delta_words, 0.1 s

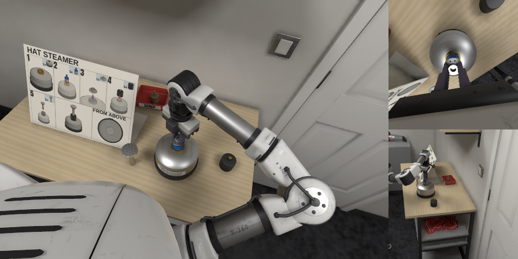R 20 579 383, 0 100 0, 73 0 -69, 21. Base. Camera 1548, 10 81 58, 99 -12 0

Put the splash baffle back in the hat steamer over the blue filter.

R right 1 down 12 tipaway 0 close 12 B500500500
